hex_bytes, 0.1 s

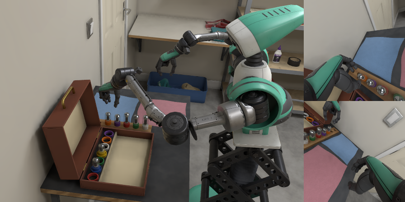R 123 752 1481, 1 100 0, -100 1 5, 36, tips 15 21 124, 24 72 125, 6 72 125, -10 40 66, -22 39 60. L -135 791 1228, 2 100 0, 74 -1 -67, 36, tips 15 -22 124, 24 -72 125, 6 -72 125, -10 -40 66, -21 -39 60. Base. Camera 931, 3 53 85, 100 -6 0

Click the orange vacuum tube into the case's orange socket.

8008008008008008009E58008008008008008008008008008008008008008008007F37EB80E800800800A11800800800800800800800800800800800800800800800800800800
